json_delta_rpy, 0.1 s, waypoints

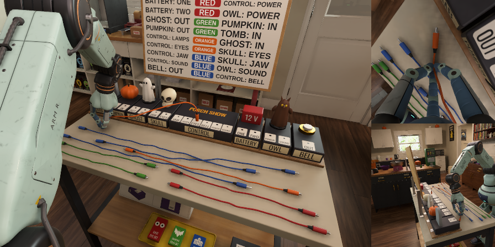R 481 326 21, -11 25 -96, 39 -88 -28, 0, tips 0 -5 149, 5 5 149, -6 4 149. Base. Camera -41 -224 491, 77 30 -56, 36 -93 0

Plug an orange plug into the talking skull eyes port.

{"arm": {"position": {"x": -0.3, "y": -0.3, "z": 0.6}, "rotation": {"roll": 0.2, "pitch": 0.0, "yaw": 0.0}, "grip": 0.08, "thumb": {"thumb_x": 0.0, "thumb_y": 16.7, "thumb_z": -9.4}, "index": {"index_x": -18.2, "index_y": -12.3, "index_z": -13.1}, "middle": {"middle_x": 18.6, "middle_y": -10.9, "middle_z": -12.6}}, "base": {"forward": -0.3, "left": -0.3, "turn_left": 0.0}}
